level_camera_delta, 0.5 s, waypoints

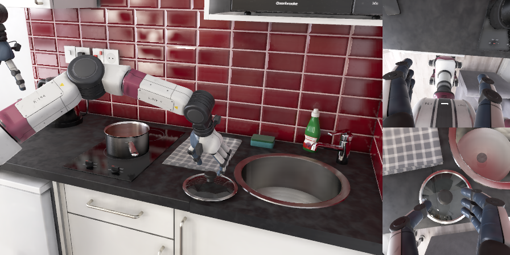R 68 488 999, 18 91 38, 90 0 -43, 59, tips 0 -39 145, 23 38 146, 0 38 146, -23 38 146. L -643 292 1200, 0 100 0, 94 0 -35, 126, tips 0 76 145, 23 -74 147, 0 -74 147, -23 -74 147. Camera 587, 1 35 94, 100 -2 0

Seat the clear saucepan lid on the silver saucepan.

R502545510500500500498t500500500i500500500m500499500r500500500 L500500500
